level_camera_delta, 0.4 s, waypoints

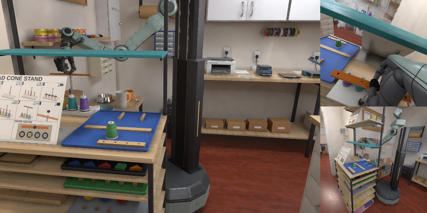R -527 251 1407, 25 97 -6, -26 0 -97, 10, tips 22 35 128, 24 76 130, 8 52 85, -13 49 75. Base. Camera 1327, 0 31 95, 100 0 0

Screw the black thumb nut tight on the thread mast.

R500499500500557500490t501506498i501494498m500500493r500501495 B500500500
